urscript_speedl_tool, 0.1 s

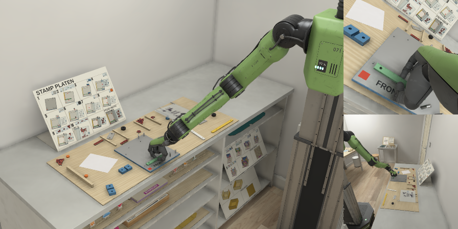R -49 1052 1461, -4 100 -4, -74 0 67, 3, tips 18 33 106, 18 58 108, 6 45 63, -10 43 56. Base. Camera 1067, 1 49 87, 100 -2 0

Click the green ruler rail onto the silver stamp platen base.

speedl(in_tool([0.000, 0.000, 0.000, 0.00, 0.00, 0.00]), a=5)
rq_move(255)
set_thumb([0.000, 0.000, 0.000])
set_index([0.000, 0.000, 0.000])
set_middle([0.000, 0.000, 0.000])
set_ring([0.000, 0.000, 0.000])
set_base([0.000, 0.000, 0.00])
